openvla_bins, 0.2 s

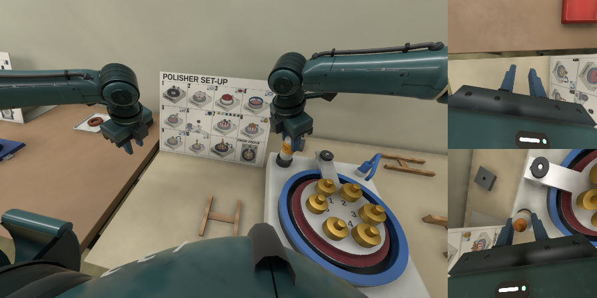R 191 -20 469, 33 59 74, 30 68 -67, 35. L -262 -9 479, -30 55 78, 46 -64 62, 27. Base. Head 12 45. Camera 1266, 0 -71 -71

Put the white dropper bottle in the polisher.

128 132 131 128 128 128 1 128 128 128 128 128 128 63 128 128 128 128 128
